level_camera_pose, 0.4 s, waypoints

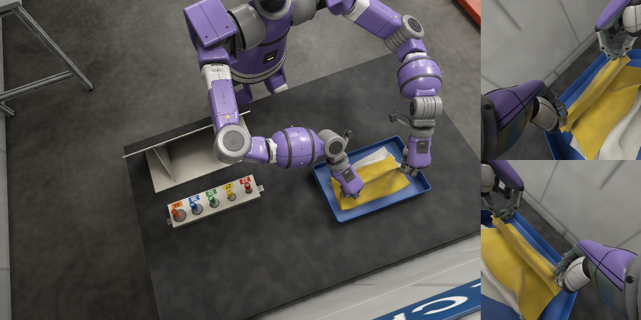R 261 1015 296, 4 100 -4, 59 -6 -81, 0, tips 16 42 122, 24 56 125, 6 54 125, -10 43 55. L 456 1014 366, 1 100 -6, -3 6 100, 0, tips 16 -42 123, 24 -55 125, 6 -54 125, -10 -43 56. Base. Camera 1092, -9 92 38, 100 10 0
R565754324504600496559494419000t500500500i500500500m500500500r500500500 L614753341501600494497506600000t500500500i500500500m500500500r500500500 B500500500

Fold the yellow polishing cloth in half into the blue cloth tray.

R564756328503600496559495419000t501510496i499494498m499494497 L613756346500600495497505600000t501489496i498507497m500505498
